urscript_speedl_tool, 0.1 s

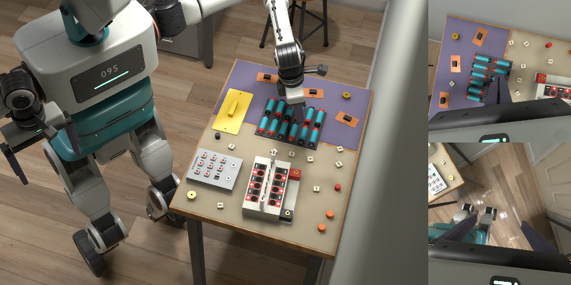R -408 1091 761, 0 100 0, -80 0 -59, 128. L 233 1288 1060, 22 97 1, 4 0 -100, 3. Base. Camera 1384, -1 80 60, 100 2 0

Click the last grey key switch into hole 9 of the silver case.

speedl(in_tool([0.000, 0.000, 0.000, 0.00, 0.00, 0.00]), a=5) # right
rq_move(0) # right
speedl(in_tool([-0.201, 0.132, -0.053, -0.06, -0.03, 0.26]), a=5) # left
rq_move(255) # left
set_base([0.000, 0.000, 0.00])
